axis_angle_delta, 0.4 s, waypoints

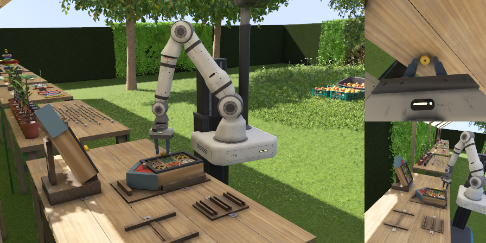R -109 -288 27, 1 1 -100, -52 -85 -1, 42. Base. Camera 1433 -757 594, -91 34 -25, 36 93 -2

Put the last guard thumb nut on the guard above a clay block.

position: 0.0 0.0 -0.9; rotation: -0.80 0.54 0.27 0.5
base: 0.0 0.0 0.0
